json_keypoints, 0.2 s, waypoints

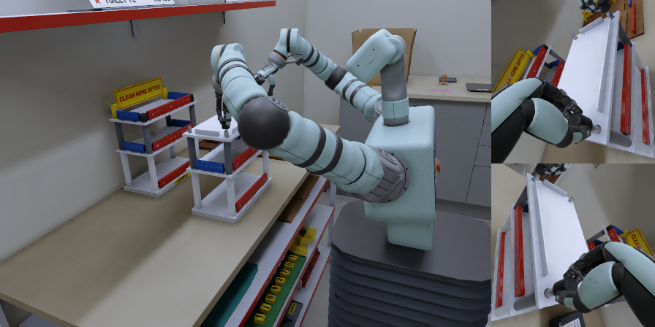R 483 -133 1204, 2 0 -100, 71 71 2, 15, tips 13 24 104, 18 52 105, 4 51 105. L 482 136 1205, 2 -1 -100, -71 71 -2, 15, tips 13 -26 104, 17 -54 105, 3 -53 105. Base. Camera -2 993 1507, 41 -82 -40, -90 -43 -5
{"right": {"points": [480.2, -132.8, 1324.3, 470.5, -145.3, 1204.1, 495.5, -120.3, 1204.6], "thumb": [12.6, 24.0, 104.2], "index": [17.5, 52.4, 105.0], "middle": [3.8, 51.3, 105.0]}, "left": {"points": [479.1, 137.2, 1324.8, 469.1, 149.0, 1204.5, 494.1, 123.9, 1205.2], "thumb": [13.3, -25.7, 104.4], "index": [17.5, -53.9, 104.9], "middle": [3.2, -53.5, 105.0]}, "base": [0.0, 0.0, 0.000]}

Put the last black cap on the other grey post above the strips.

{"right": {"points": [478.5, -132.7, 1320.8, 474.1, -140.0, 1200.7, 488.6, -125.6, 1201.0], "thumb": [13.6, 38.7, 100.0], "index": [17.0, 43.3, 102.0], "middle": [4.3, 45.5, 103.2]}, "left": {"points": [477.6, 141.9, 1320.3, 473.8, 144.2, 1199.9, 488.2, 129.7, 1200.9], "thumb": [13.3, -36.7, 101.4], "index": [17.6, -47.8, 103.0], "middle": [3.5, -48.7, 103.2]}, "base": [-0.1, 0.0, 0.000]}
